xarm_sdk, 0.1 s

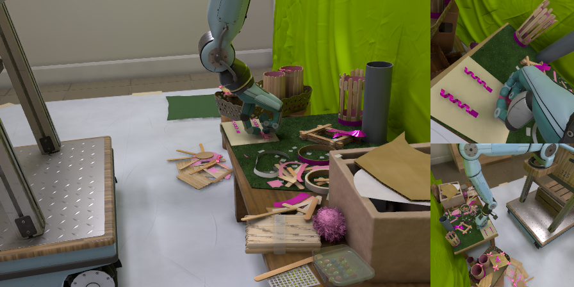R 732 -76 -1, -5 0 -100, 100 4 -5, 0, tips 18 36 105, 19 55 107, 7 43 71, -10 40 63, -21 39 57. Camera 429 -1150 458, 16 91 -39, 98 -20 -5
arm.set_servo_cartesian([731.6, -75.6, -0.7, -177.0, -0.1, 92.5])
arm.set_gripper_position(0)
arm.move_thumb(17.7, 35.6, 105.5)
arm.move_index(19.0, 55.0, 107.2)
arm.move_middle(6.7, 43.4, 71.2)
arm.move_ring(-9.7, 40.0, 63.1)
arm.move_little(-20.9, 39.4, 56.6)

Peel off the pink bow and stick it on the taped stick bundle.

arm.set_servo_cartesian([731.7, -75.3, -0.3, -173.5, -0.1, 93.0])
arm.move_thumb(17.7, 37.8, 104.5)
arm.move_index(19.6, 52.0, 105.7)
arm.move_middle(6.7, 43.4, 68.8)
arm.move_ring(-9.8, 40.0, 60.7)
arm.move_little(-21.0, 39.4, 55.0)
